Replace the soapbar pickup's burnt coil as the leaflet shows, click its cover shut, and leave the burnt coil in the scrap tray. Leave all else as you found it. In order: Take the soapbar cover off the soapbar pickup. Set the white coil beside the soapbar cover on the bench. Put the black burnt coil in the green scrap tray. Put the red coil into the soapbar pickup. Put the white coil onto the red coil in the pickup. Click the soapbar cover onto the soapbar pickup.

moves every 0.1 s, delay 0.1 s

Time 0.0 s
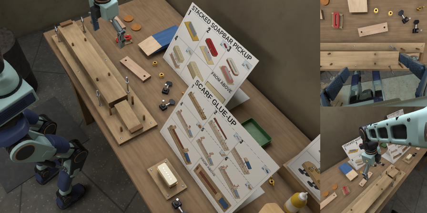C554 R449707489499600500573500432138e371608460

hold
B500499499
B502496498
B503492496
B505487494
B506483491
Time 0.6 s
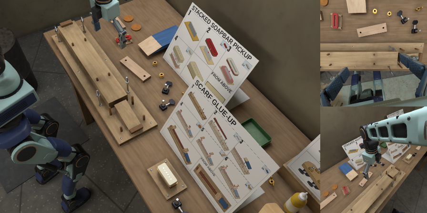C554 R451707487499600500573500431138e374608458

B507479489
B508476488
B509473487
B511471485
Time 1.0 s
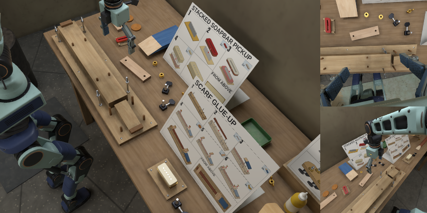C554 R462707479499600500570500429138e385608452

B512468483
B512465482
B512464481
B512463481
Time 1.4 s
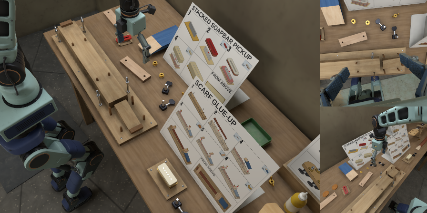C554 R478707466499600500566500425138e400608443

B513462481
B513462481
B513463481
B513464481
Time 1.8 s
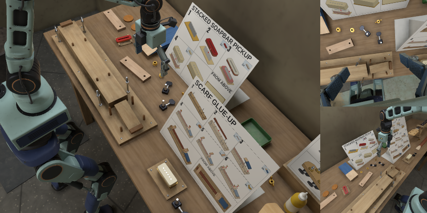C554 R495707451499600500562501421138e415608432

B512464481
B511467483
B511469484
B511471485
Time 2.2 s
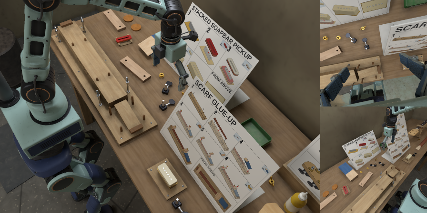C554 R510707435499600500557501418138e429608422

B509473486
B508477488
B507481490
B506485492
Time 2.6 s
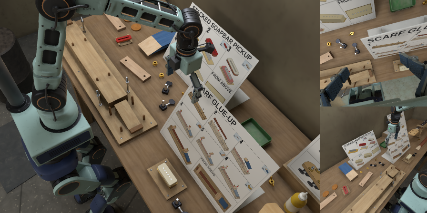C554 R520707424499600500554501416138e438608414

B504488494
B503492496
hold
hold
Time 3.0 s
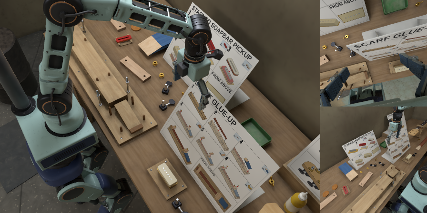C554 R524707419499600500553501415138e442608411

hold
hold
hold
R499502496500503500460
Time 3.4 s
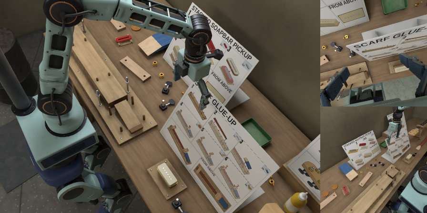C554 R524707419499600500553500415138e441608411

R497505492500507500460
R495509486500512500460
R494511482500515500460
R493512480500517500460
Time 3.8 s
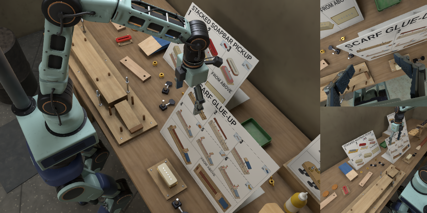C554 R522711413499600500535500406094e441608410

R493513479500518500460
R493513479500518500500
R493513479500518500500
R492513479500518500500
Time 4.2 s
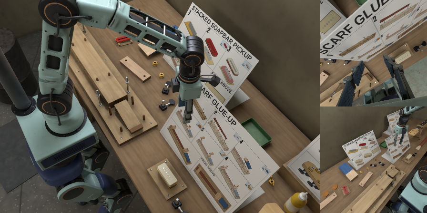C554 R519717404499600500511500401061e440608409

R492513479500518500500
R493513479500518500500
R493513479500518500500
R493513479499518500500
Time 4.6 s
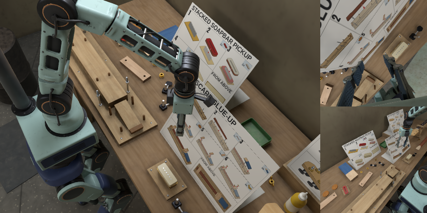C554 R516722395499600501483501401061e441608408

R493513479499518500500
R493513479500518500500
R493513479500518500500
R493513480500518500500
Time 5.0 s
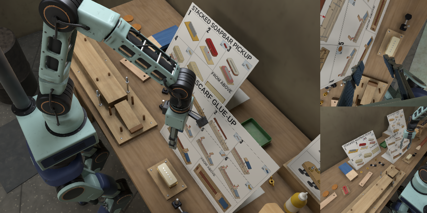C554 R512728386499600501456500410061e443609406

R492513479500518500500
R492513479499518500500
R493513478499518499500
R493513480500517499500
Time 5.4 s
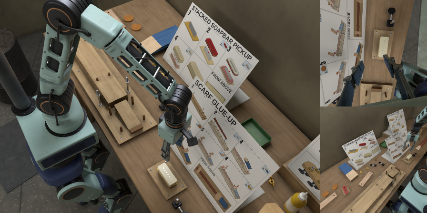C554 R509734377500600500433500426061e445610404

R493513480500518500500
R494514481500517500500
R495516484500515500500
R496518490499509500500
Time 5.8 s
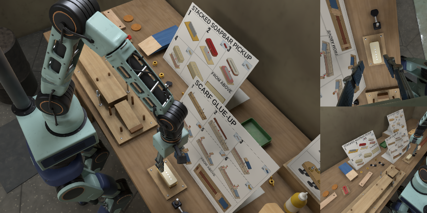C554 R506741368500600501416500445061e450612402

R498518495
R499511498500500500500
hold
R500500500
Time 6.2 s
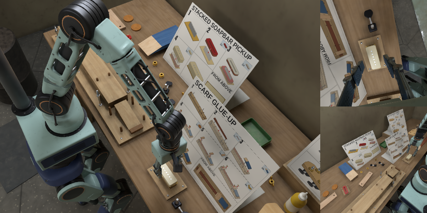C554 R505746367500600500415500447061e453613401

hold
hold
R500508501500500500491
R500516501
R501519500
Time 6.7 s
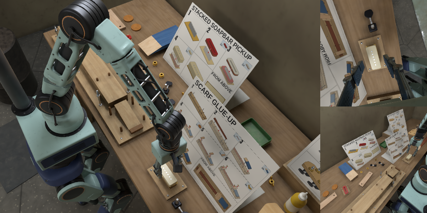C554 R505748367500600500415500447056e456614401

R501518500
R500515500
R499512500
R500507500
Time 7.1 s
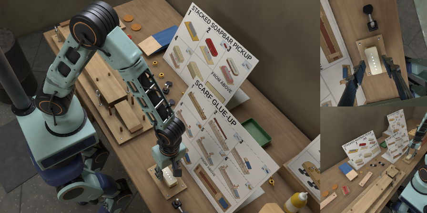C554 R506755367500600500415500447052e460617399

hold
hold
R500499500500500500470
hold
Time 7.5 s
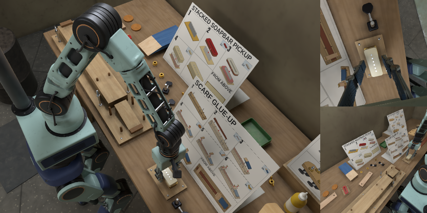C554 R506757367500600500415500447052e461618399

R500500500
hold
hold
hold
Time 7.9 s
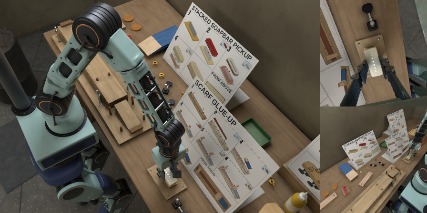C554 R506757367500600500415500447034e461618399

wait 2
R500498500
R500496500
R500492501
R500491501
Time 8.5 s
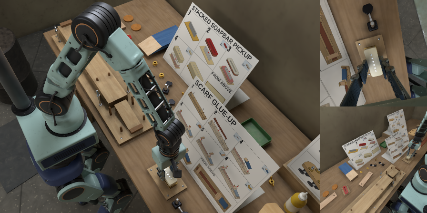C554 R506754368500600500415500447033e459617400

R500487500
R499484501
R496485512
R493488525
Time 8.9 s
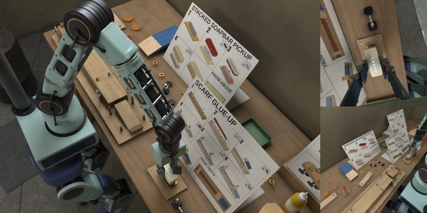C554 R505749370500600500415500447033e454614402

R489495537
R486501545
R485504547
R486507546
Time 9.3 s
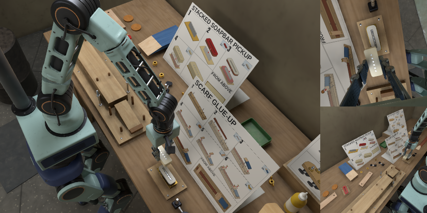C554 R500748388500600499415500447033e447610409

R489520537
R493532524
R497533512
R498528504
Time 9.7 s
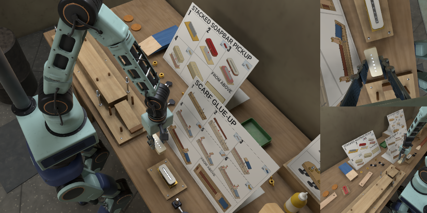C554 R496760400499600499415499447033e454613413

R500518500
R500510499
R500504500
R500502500
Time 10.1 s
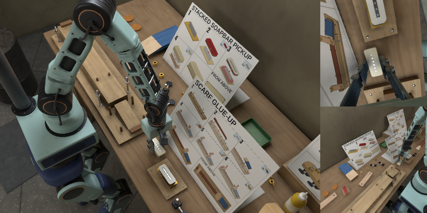C554 R496764400500600500415500447033e458616412

hold
hold
R500500500
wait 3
R500500500500500500519
hold
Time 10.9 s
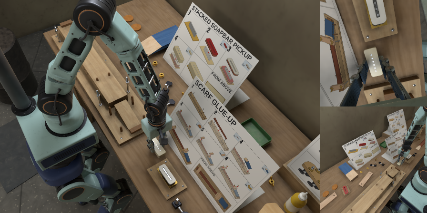C554 R496764400500600500415500447035e458616412

hold
hold
R500497500
R500491500
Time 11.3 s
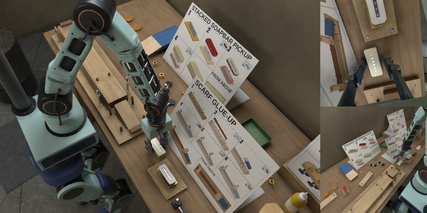C554 R496764400500600500415500447053e458615412

R500481499
R501469497
R503464488500500500492
R508471474
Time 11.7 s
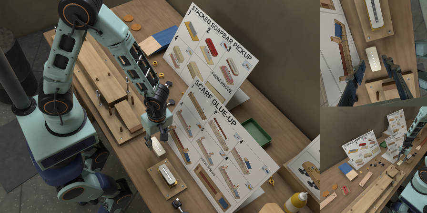C554 R497752398500600500415500447052e447610411

R512482461
R514492455
R514497453
R514500453
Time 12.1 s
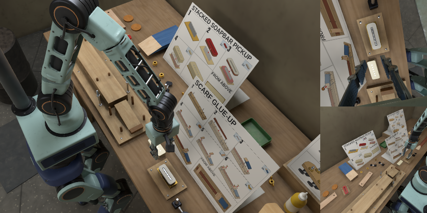C554 R502747379500600501415500447045e450611406

R512506460
R508517477
R504522492
R501518499
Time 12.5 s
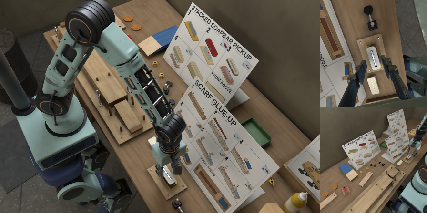C554 R506753368499600501415500447045e459616401

R499511500
R500505500
hold
hold
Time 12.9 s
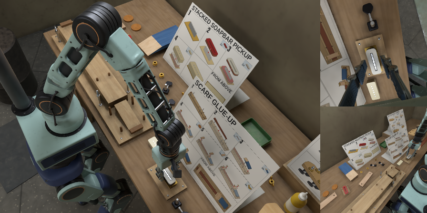C554 R506756367500600500415500447045e461617400

R499500500500500500472
hold
hold
hold
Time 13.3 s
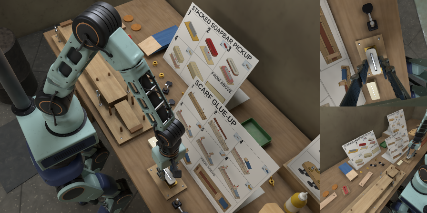C554 R506756367500600500415500447029e461617400

hold
hold
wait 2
R500497500
R500493500
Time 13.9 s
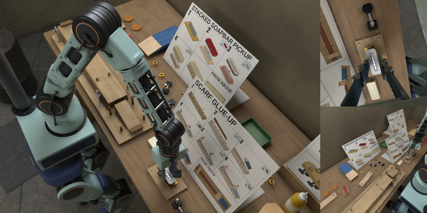C554 R506755367500600500415500447028e460617400

R500488501
R499484502
R492483508
R482485517
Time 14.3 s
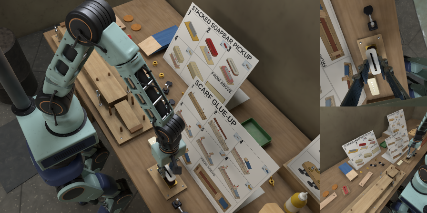C554 R504749369500600500415500447028e455614402

R472493526
R466501531
R464505534
R465509533
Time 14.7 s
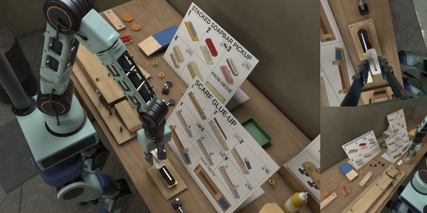C554 R490748382501600500415500447028e442608406

R474522524
R485535515
R494535507
R498528502
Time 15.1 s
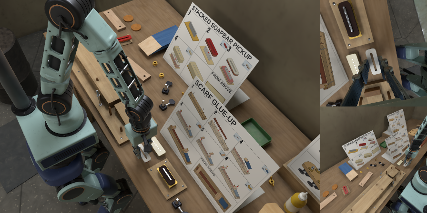C554 R483762390499600500415499447028e449611407

R499517500
R500510499
R500504500
R500502500
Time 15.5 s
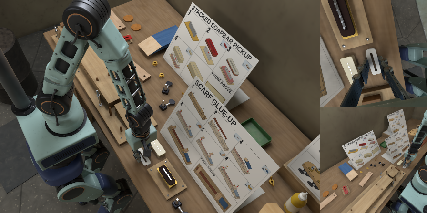C554 R482766390500600500415500447028e455614405

hold
hold
R500500500
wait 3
R500500500500500500517
hold
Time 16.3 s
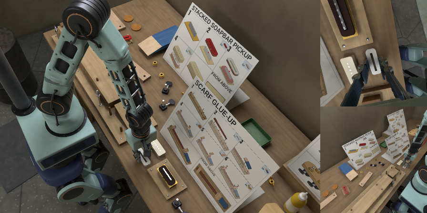C554 R482766390500600500415500447028e454614405

hold
hold
hold
hold
R500497500
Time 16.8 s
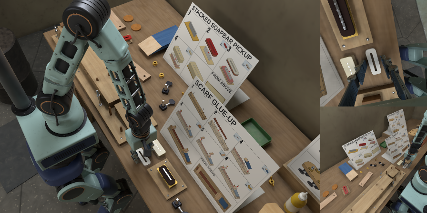C554 R482766390500600500415500447045e454614405

R500491500
R500481500
R502469499
R507463493499500499500
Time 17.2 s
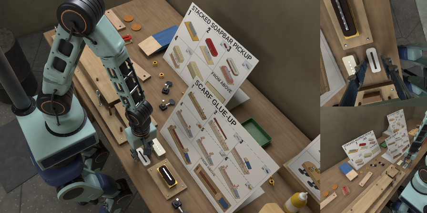C554 R483757390500600500415500447045e445610408

R518468483497500498500
R528478474495501498500
R534489468495501498500
R536497467495500497500
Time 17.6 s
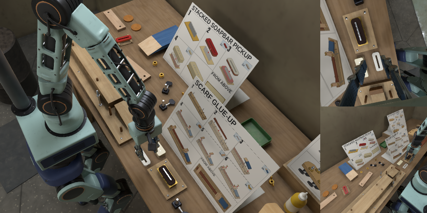C554 R491747381503600496415500448045e441608408

R535504467494500497500
R530510472494500497500
R517520485
R505524495
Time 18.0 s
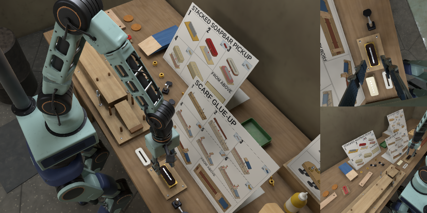C554 R505750368506599489415499448045e454613406

R500519499
R499511501
R500505501
hold
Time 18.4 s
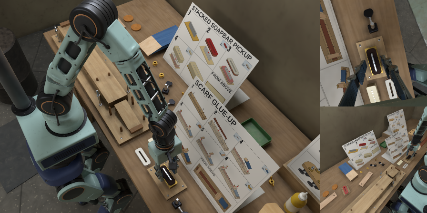C554 R505757368507599488415500448045e459616405

hold
R500500500500500499472
hold
R500500500500500500500
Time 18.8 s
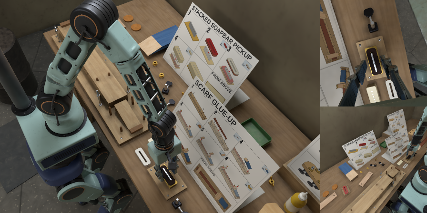C554 R505757368508599488415500448035e458616405

hold
hold
hold
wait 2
R500497500
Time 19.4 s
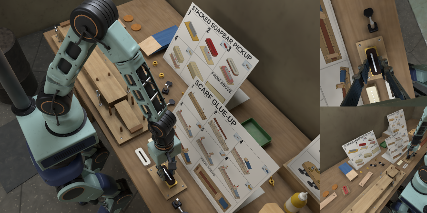C554 R505758368507599488415500448028e459616405

R500493500
R500488500
R501482501
R504472503500499500500
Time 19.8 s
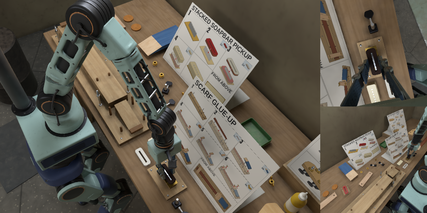C554 R506751368508599488415500447028e454614406

R508463505500498500500
R517460510500496501500
R526461514500493501500
R532461517500492500500
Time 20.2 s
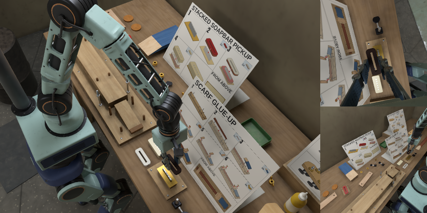C554 R515733373508599489419500441028e445610409

R532462518500492500500
R533461518500492500500
R532463518500492500500
R532463518500491500500
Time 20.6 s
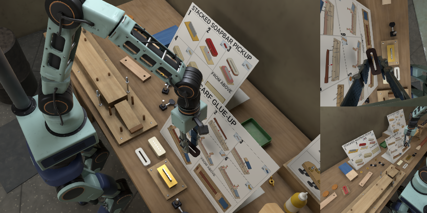C554 R527718380509599489426500433028e445610411

R533463518500491500500
R534463518500491500500
R534463518500491500500
R535465518501491499500
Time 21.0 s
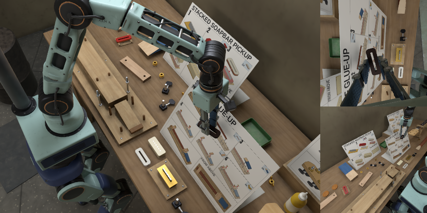C554 R542702388510599491436499423028e451612412

R537469519501491499500
R540477521500491500500
R544486524500490500500
R546498524500490499500
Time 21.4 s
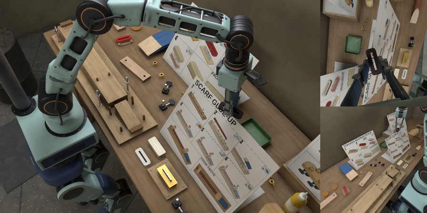C554 R559691397511599493448499415028e464619414

R546509522500490499500
R540524519500489499500
R532537514500489499500
R525545510500489498500
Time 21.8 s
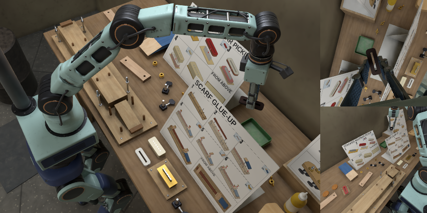C554 R577700405512599494462499407028e480633415

R521549508501488498500
R519550507500489499500
R518551506500489500500
R518550506500489499500
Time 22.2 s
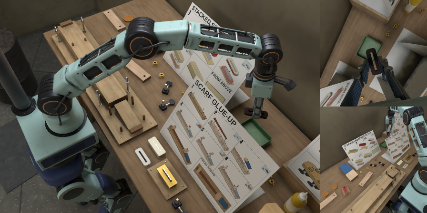C554 R585722409513599497479500402028e489644415

R518550506500489499500
R515548506500491499500
R512545505500493499500
R507535502500496499500
